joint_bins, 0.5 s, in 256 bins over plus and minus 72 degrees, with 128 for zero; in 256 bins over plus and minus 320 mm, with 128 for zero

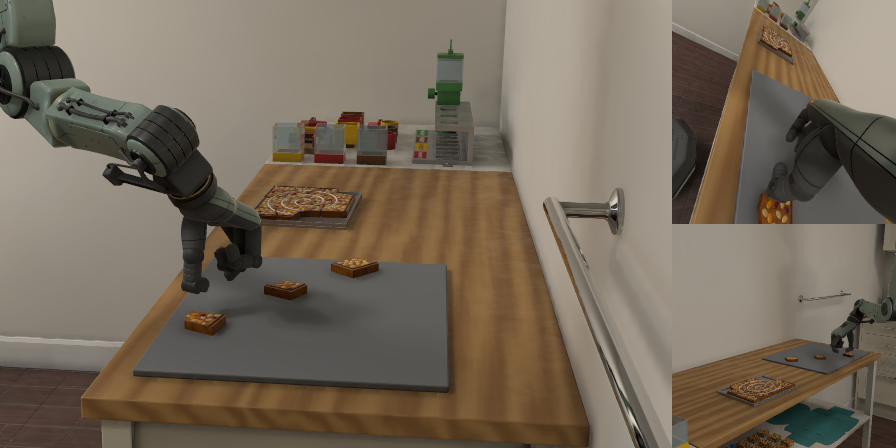R joints 57 7 84 37 -100 -103, 382 -251 41, 1 0 -100, 65 76 1, 25, tips 22 26 129, 22 87 131, 8 52 90, -13 48 79. Torso joints 809. Base. Camera 331 -1644 513, 15 95 -26, 99 -15 1

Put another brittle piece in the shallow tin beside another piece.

137 144 104 122 121 105 55 128 128 128 128 128 128 128 128 128 128 128 128 128 128 128 128
